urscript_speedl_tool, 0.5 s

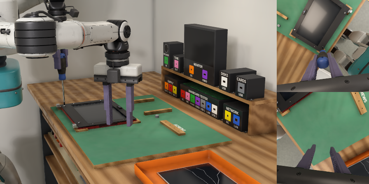R -60 391 1164, 0 100 0, 95 0 -30, 50. L -294 300 1562, 0 100 0, -45 0 -89, 31. Base. Camera 489, 0 25 97, 100 2 0

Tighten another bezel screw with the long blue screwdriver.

speedl(in_tool([0.000, 0.000, 0.000, 0.00, 0.00, 0.00]), a=5) # right
rq_move(156) # right
speedl(in_tool([0.002, -0.005, 0.000, 0.00, 0.00, 2.04]), a=5) # left
rq_move(254) # left
set_base([0.000, 0.000, 0.000])
